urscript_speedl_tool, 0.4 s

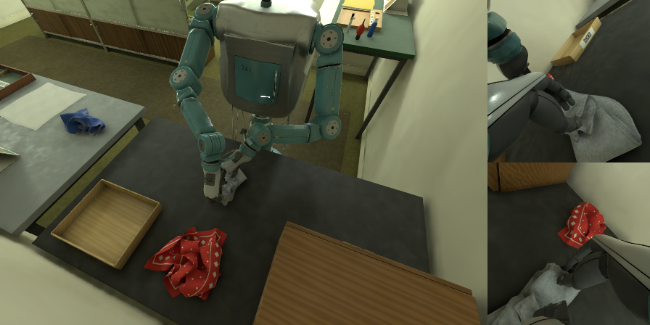R -95 724 385, 11 98 14, -25 16 -96, 4, tips 15 35 126, 22 54 126, 4 54 126. L -63 733 474, -15 98 -11, 77 19 61, 26, tips 15 -26 124, 21 -67 125, 4 -67 125. Base. Camera 781, 0 80 60, 100 0 0

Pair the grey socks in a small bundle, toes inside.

speedl(in_tool([0.002, -0.005, -0.004, 0.00, 0.00, 0.00]), a=5) # right
rq_move(255) # right
set_thumb([0.000, 0.000, 0.000]) # right
set_index([0.000, 0.000, 0.000]) # right
set_middle([0.000, 0.000, 0.000]) # right
speedl(in_tool([-0.015, 0.155, -0.101, 0.04, -0.01, 0.00]), a=5) # left
rq_move(186) # left
set_thumb([0.000, 0.000, 0.000]) # left
set_index([0.000, 0.000, 0.000]) # left
set_middle([0.000, 0.000, 0.000]) # left
set_base([0.000, 0.000, 0.000])
